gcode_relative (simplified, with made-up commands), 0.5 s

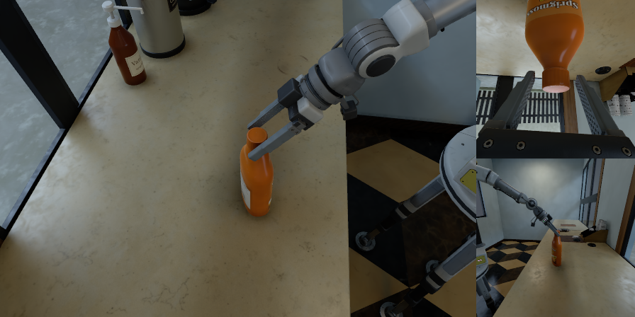R 341 565 238, 33 58 -74, -81 58 9, 62. Camera 47 794 718, 48 -31 -82, -58 -81 -3

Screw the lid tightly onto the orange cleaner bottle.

G91 G1 X0.1 Y0.5 Z-2.9 A2.9 B-6.8 C4.3 S56.3
